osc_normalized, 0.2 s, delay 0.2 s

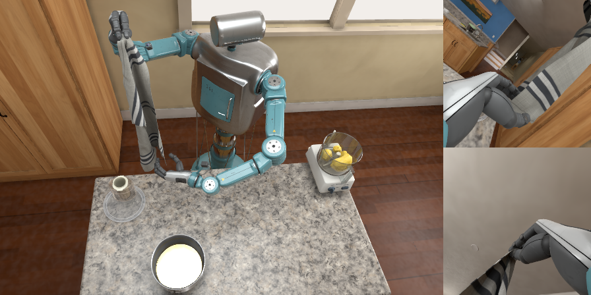R 561 -2 799, 56 81 17, -9 -14 99, 0, tips 14 44 124, 21 51 126, 3 51 125. L 552 74 272, -37 -93 -5, -93 37 0, 40, tips 15 -20 124, 21 -74 125, 4 -74 125. Camera 975 607 1289, -49 -31 -81, -61 79 7

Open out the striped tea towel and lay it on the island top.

[0.000, 0.000, 0.000, 0.000, 0.000, 0.000, 1.00, 0.000, 0.000, 0.000, 0.000, 0.000, 0.000, 0.000, 0.000, 0.000, 0.000, 0.000, 0.000, 0.000, 0.000, 0.000, 0.18, 0.000, 0.000, 0.000, 0.000, 0.000, 0.000, 0.000, 0.000, 0.000]
